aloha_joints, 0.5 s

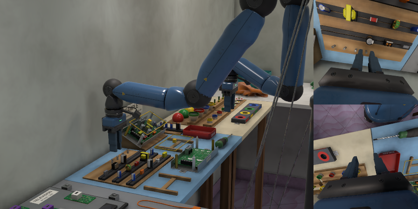R joints 17 -7 120 0 -113 -22, 366 -304 116, 0 0 -100, -9 100 0, 46. L joints 8 25 70 0 -96 -3, 583 284 70, -1 -1 -100, -8 100 -1, 20. Torso joints 748. Base. Camera -392 1637 650, 49 -84 -24, -86 -50 -1
[0.136, 0.444, 1.222, 0.005, -1.674, -0.058, 0.22, 0.302, -0.123, 2.102, 0.002, -1.976, -0.388, 0.49, 0.748, 0.000, 0.000, 0.000]

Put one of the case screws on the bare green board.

[0.143, 0.464, 1.116, 0.002, -1.584, -0.066, 0.22, 0.302, -0.122, 2.101, 0.002, -1.976, -0.387, 0.49, 0.748, 0.000, 0.000, 0.000]
